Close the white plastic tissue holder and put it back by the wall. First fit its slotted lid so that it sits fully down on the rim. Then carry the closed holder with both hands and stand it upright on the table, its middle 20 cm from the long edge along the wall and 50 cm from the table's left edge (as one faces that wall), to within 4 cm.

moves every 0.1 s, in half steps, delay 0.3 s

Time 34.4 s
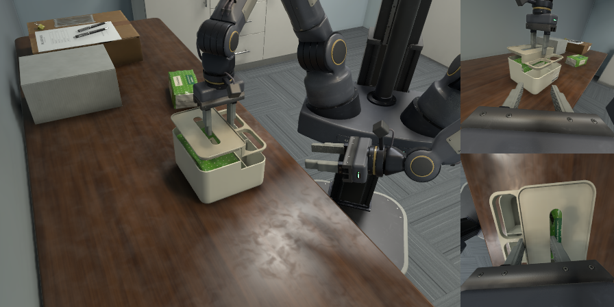C539 R492639443501600500411501454050e522541503 L544639422410521538538500592055e652571404

R502518502
R502516500
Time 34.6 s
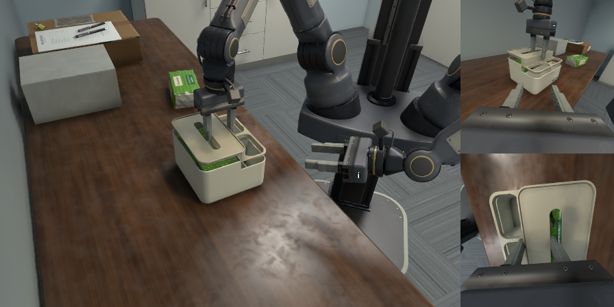C539 R492643443501600499411501454050e521542502 L544639422410521538538500592055e652571404

R502518500
R502520500
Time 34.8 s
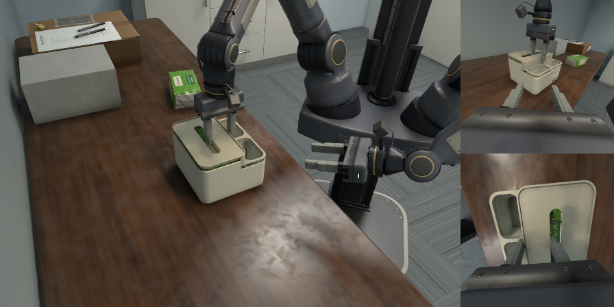C539 R492645443501600499411500454050e520542501 L544639422410521538538500592055e652571404

R504518502
R504516502
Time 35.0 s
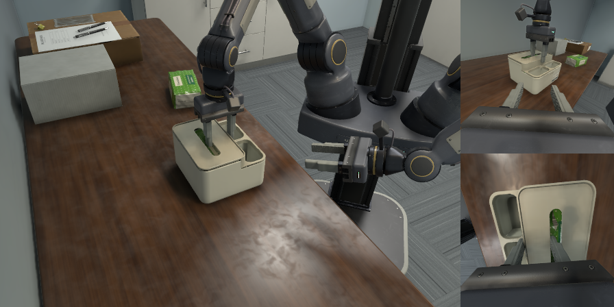C539 R492647443501600500411501454050e520543501 L544639422410521538538500592055e652571404

R504508502
R504502502
